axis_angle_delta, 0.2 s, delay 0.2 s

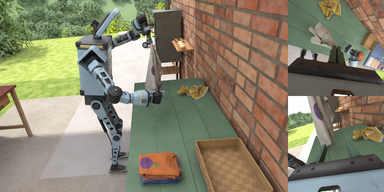R 492 -235 969, 19 97 -14, 98 -19 1, 60. L 463 47 1304, 33 -32 -89, 23 -89 40, 3. Base. Camera 381 -1815 1717, -1 89 -45, 100 -3 -9

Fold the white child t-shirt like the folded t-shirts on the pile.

right position: 0.0 0.0 0.0
left position: 0.2 0.1 3.4; rotation: -0.08 -0.66 -0.75 11.9; gripper: 0.5
base: 0.0 0.0 0.0
